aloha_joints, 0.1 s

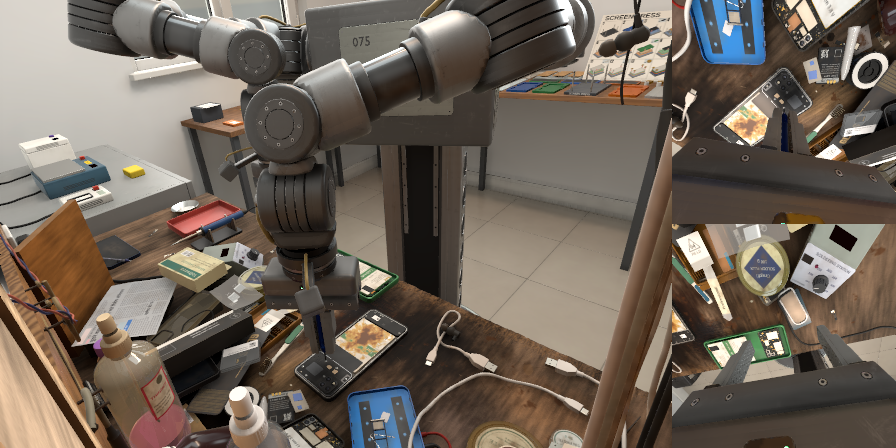R joints 108 19 -108 135 -70 4 48, 370 -140 92, 0 0 -100, -41 -91 0, 88. L joints 98 -5 -112 69 -72 15 -2, 571 8 43, 1 0 -100, 24 -97 0, 8. Torso joints 623. Base. Camera 912 215 425, -80 -39 -47, -38 92 -11
[1.709, -0.082, -1.955, 1.197, -1.249, 0.265, -0.027, 0.08, 1.891, 0.333, -1.879, 2.363, -1.217, 0.073, 0.845, 0.80, 0.623, 0.000, 0.000, 0.000]

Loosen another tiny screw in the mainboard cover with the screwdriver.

[1.706, -0.084, -1.959, 1.192, -1.247, 0.264, -0.020, 0.00, 1.891, 0.333, -1.879, 2.361, -1.217, 0.074, 0.843, 0.80, 0.623, 0.000, 0.000, 0.000]
